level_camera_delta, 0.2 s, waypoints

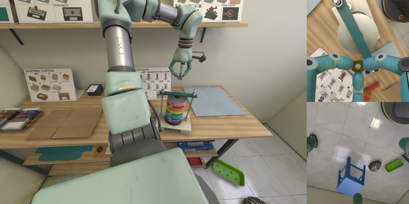R 394 326 -508, 1 100 0, 15 0 99, 140, tips 0 -79 146, 67 39 146, -68 39 147. L 138 261 505, -1 100 0, -10 0 -100, 17, tips 0 17 133, 15 -8 133, -14 -8 132. Base. Head 74 41. Camera 646, 0 66 76, 100 0 0

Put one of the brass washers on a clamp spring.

R500500500500500500499t500500501i500500500m500500500 L552498488500515499485t500496498i495505496m503502498 B500500500 E499500
